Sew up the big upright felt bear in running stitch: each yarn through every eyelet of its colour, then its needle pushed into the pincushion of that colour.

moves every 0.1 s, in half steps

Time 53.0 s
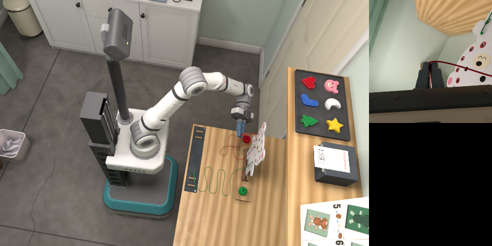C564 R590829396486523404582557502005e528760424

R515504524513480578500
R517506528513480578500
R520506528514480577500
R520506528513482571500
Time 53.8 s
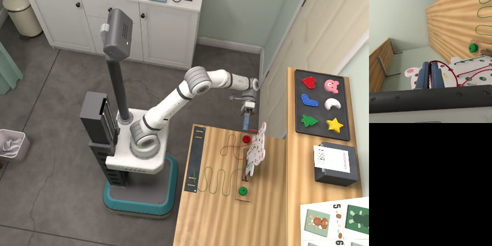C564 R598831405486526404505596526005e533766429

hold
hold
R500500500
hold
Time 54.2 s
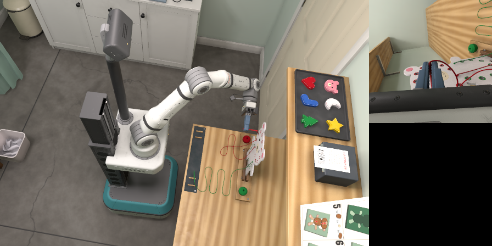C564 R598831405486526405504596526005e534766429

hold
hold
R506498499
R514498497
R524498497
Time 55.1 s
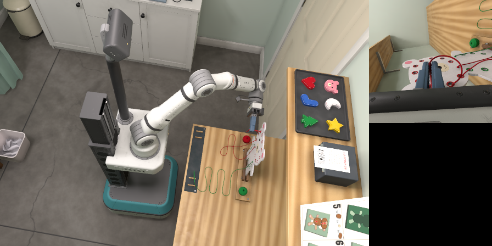C564 R606831404486525404504597525005e539771429

R531500494
R528500494
R521500497500498500526
hold
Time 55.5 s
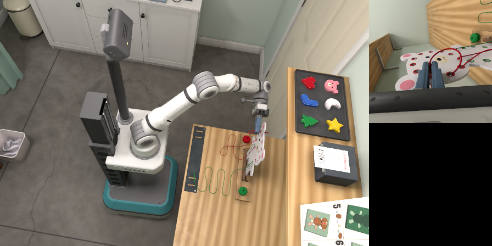C564 R612831403486525404504597525007e543774429

R503498499
hold
R500500500
hold
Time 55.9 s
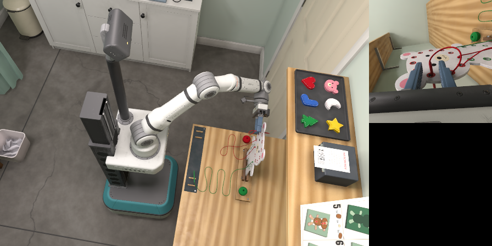C564 R612831403486525404504597525031e543774429

R499498502
R501496510
R501496520
R497500529503502502500
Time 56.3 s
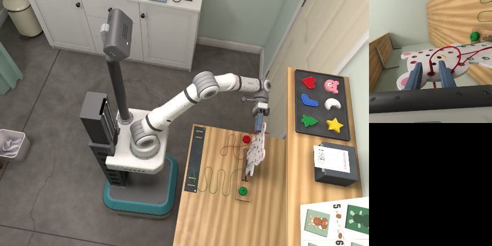C564 R613830405487525404504597525031e543775430

R494504534505504503500
R496510531508504503500
R505516525509502501500
R528516516509500494500
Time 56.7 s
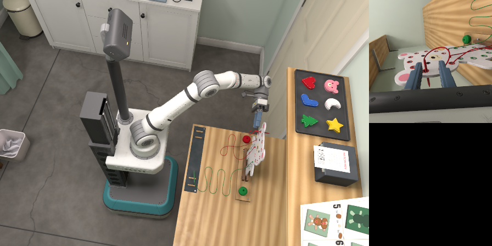C564 R612832411484530406502595530031e544777433

R548512511509498487500
R553506504504496486500
R545498497499496490500
R527484484492500502500
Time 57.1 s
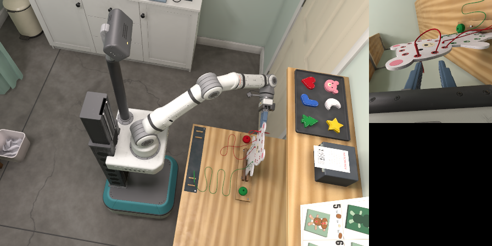C564 R622834412488534407510594533031e548782433

R512472474486502510500
R503478473488500511500
R497488479491500506500
R496496488
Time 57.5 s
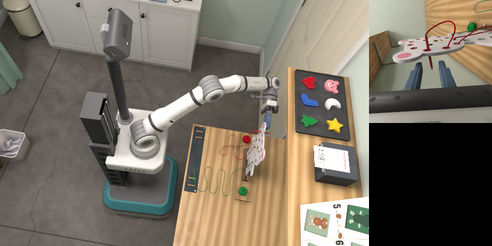C564 R624830408486526404504597526031e550784432

hold
R500500500
hold
hold
R499502494501498503500
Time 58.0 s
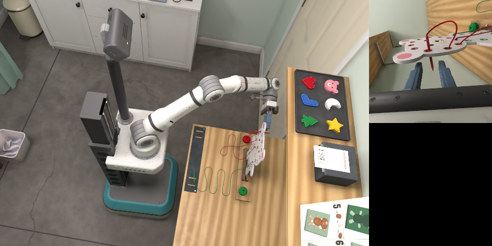C564 R624830407486525404504597525031e550784432

R498504489501498506500
R496506481503498507500
R494508477503498509497
R496508478502498508500
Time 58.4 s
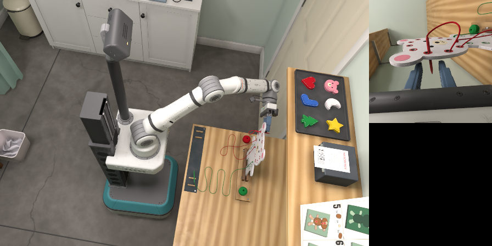C564 R623831404486526405499596527031e549782430

R498506484501498506500
R500504493501498503497
hold
R497500501500500500497
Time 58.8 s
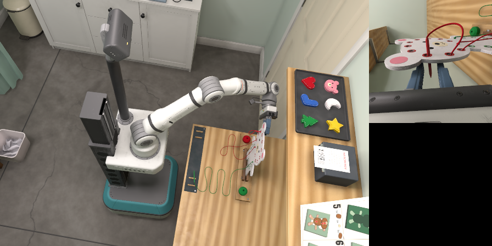C564 R623832401486526404496596527025e549782429

hold
R500498500500500500497
hold
R500500500500500500497
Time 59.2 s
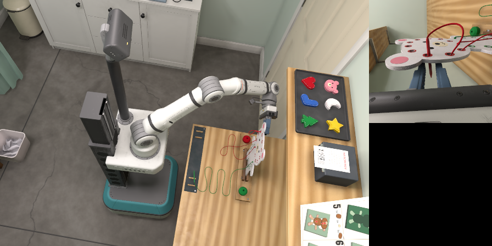C564 R623832401486526404496596527019e549781429

hold
R500500500500500500497
hold
R498500499500500500497
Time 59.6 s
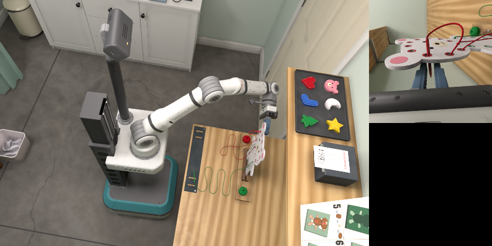C564 R623832401486526404496596527013e549782429

hold
R500498500500500500497
hold
hold
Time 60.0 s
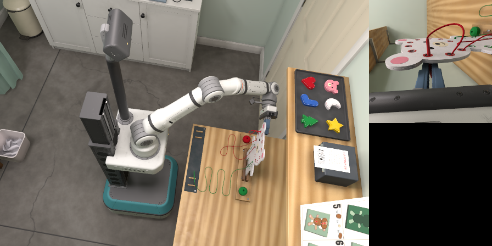C564 R623832401486526404496596527005e549781429

hold
R510502499
R523502498
R542504494
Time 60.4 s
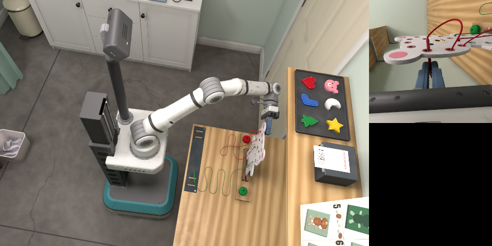C564 R626832401486526404496596527006e551783429

R553504492
R549496494497502498500
R537484498493502496500
R519470503488500492500
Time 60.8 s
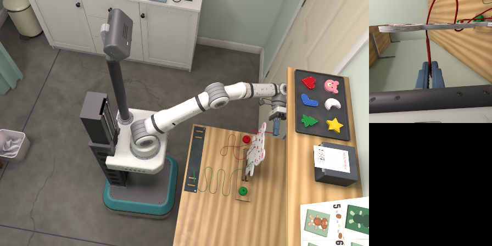C564 R635830400485524404498597524005e557793429

R504460505485500490500
R484468506488502492500
R471484507
R462496506498500499500
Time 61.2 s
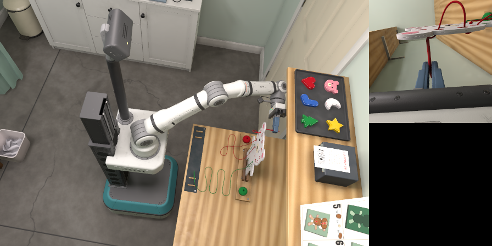C564 R631825402486518403502598518005e556791430

R461498505
R461500505
R462500506
R465500506
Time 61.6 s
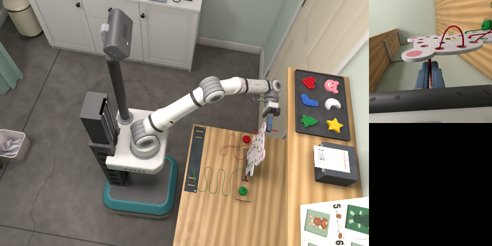C564 R624825403486518403502598517005e550783430

R473498504
R484498502
hold
hold
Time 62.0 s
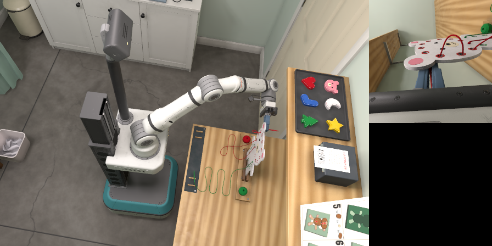C564 R621825403486518403502598518005e548780430

R508500498
R519498493500502493500
R531496482497504476500
R539492471494508455500
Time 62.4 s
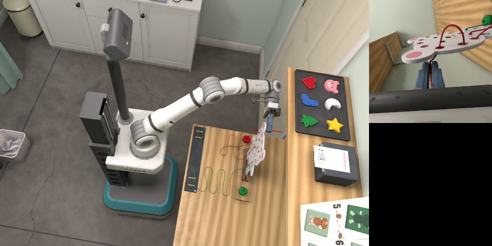C564 R626825401486518403514598516005e550783429

R541488460493512438500
R540484454493514428500
R537484455491514424500
R535486458490516421500
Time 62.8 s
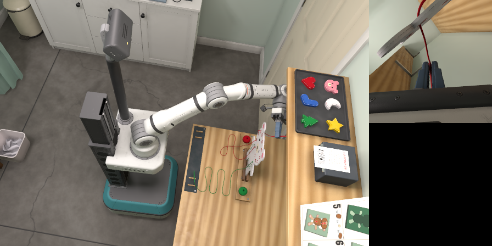C564 R634822392486520403562578507005e555787425

R532488463490516421500
R528490468490516421500
R525490473490516421500
R521492476490516421500
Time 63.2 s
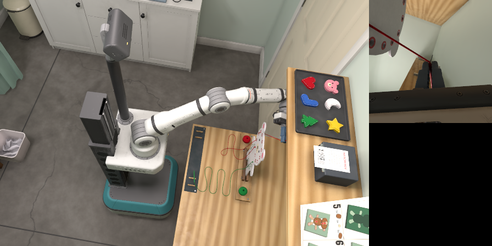C564 R640820385486522403595531493005e558792422

R515494481489516423500
R509498489491516424500
R506502499492518422500
R499504504490518421500
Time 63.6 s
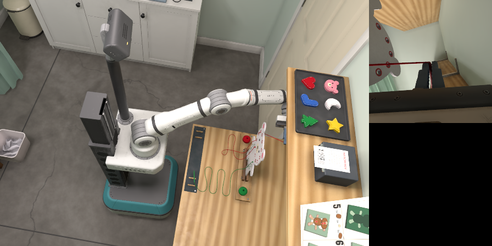C564 R642820384486523404595475480005e560793421

R494506508490518421500
R491506513492518422500
R492510516492520422500
R491510518492520422500
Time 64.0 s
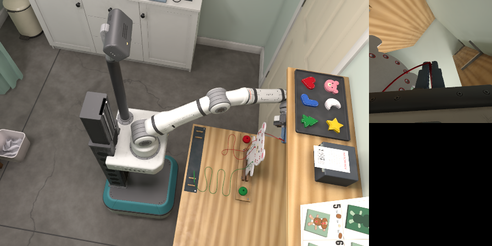C564 R640821386486524404563428473005e559792422

R489512519490520421500
R487512520492520422500
R487512520492518425500
R485510519493516435500
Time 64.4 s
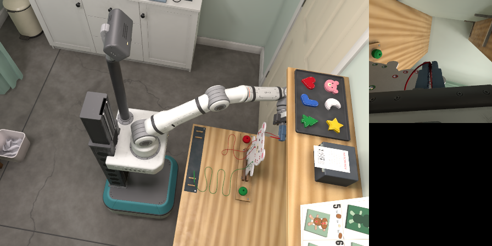C564 R638824390487526404512405473005e557790424

R481506514494512455500
R480504508498508477500
hold
R494500501499500497500
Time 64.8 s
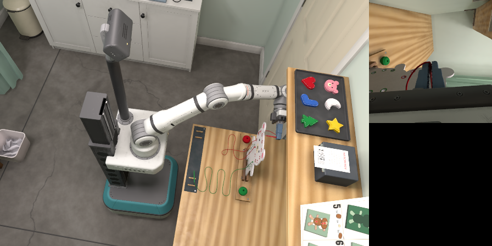C564 R635825392487526404496403474005e555787424

hold
R500500500500500500500
hold
R498500499
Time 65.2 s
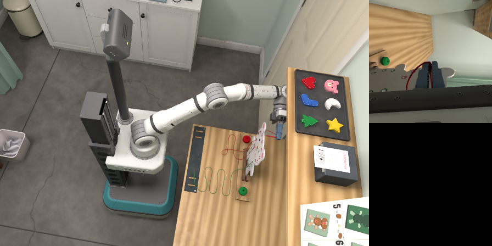C564 R635825392487526404496403474005e555787424

R493500500
R484498502
R476496503
R471498504
